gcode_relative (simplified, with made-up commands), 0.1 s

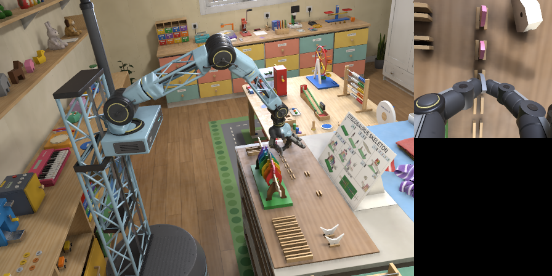R 787 256 63, 8 22 -97, 98 15 11, 0, tips 0 -12 175, 30 111 168, 0 10 177, -30 112 167. Camera 612 -1371 1071, -12 87 -48, 99 7 -12

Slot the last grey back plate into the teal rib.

G91 G1 X-2.2 Y-6.6 Z16.4
M100 (index) 0.0 -0.3 1.2
